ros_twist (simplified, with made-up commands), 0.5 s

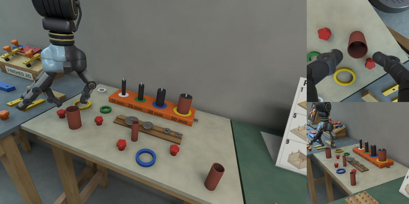R 469 -86 112, -2 1 -100, -53 85 2, 51, tips 0 -38 176, 30 122 160, 0 36 178, -30 122 160. Camera 49 -370 384, 87 2 -49, 9 -99 12

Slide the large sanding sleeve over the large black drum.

twist: {linear: {x: 0.000, y: 0.003, z: -0.029}, angular: {x: 0.02, y: 0.00, z: 0.01}}
gripper: {position: 0.051}
thumb: {thumb_x: 0.000, thumb_y: 0.000, thumb_z: 0.000}
index: {index_x: 0.000, index_y: 0.000, index_z: 0.000}
middle: {middle_x: 0.000, middle_y: 0.000, middle_z: 0.000}
ring: {ring_x: 0.000, ring_y: 0.000, ring_z: 0.000}
